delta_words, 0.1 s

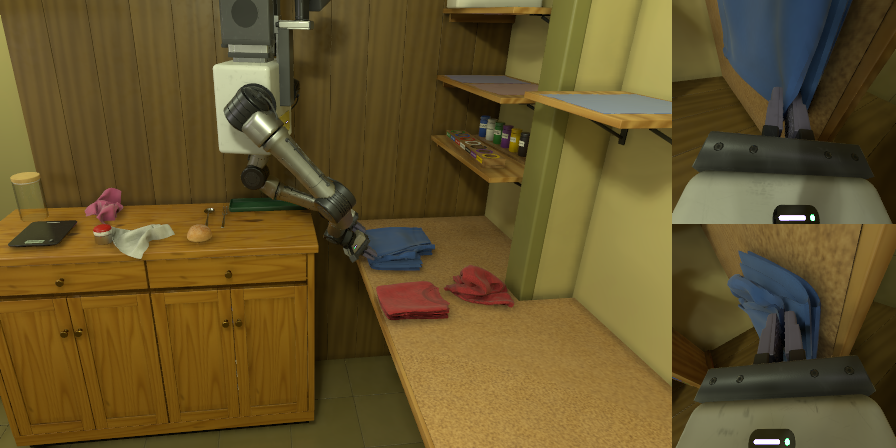R 152 839 1688, 81 57 11, -57 82 -7, 7. L 122 839 1911, 82 57 -2, -57 82 -2, 8. Base. Camera 891, 1 39 92, 100 -2 0

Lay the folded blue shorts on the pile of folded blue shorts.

R up 3 near 1 tipaway 0 open 20 L right 1 up 2 near 1 tipaway 0 open 10 B500500500
